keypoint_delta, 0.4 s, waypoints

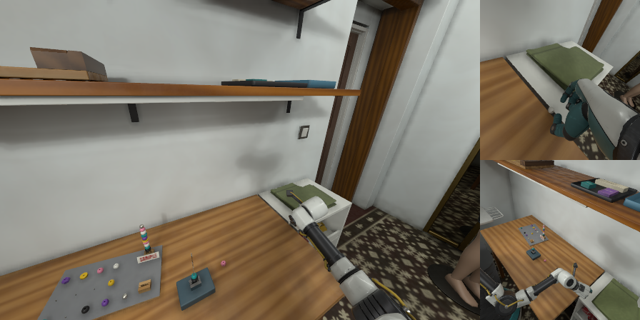R 274 577 630, -30 93 22, 56 -1 83, 15, tips 17 26 106, 18 67 108, 6 43 74, -10 40 66, -22 39 59. Base. Camera 628, 1 40 92, 100 -3 0

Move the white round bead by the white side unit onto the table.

R484521484512496547543496526t500500500i500500500m500500500r500500500l500500500 B500500500
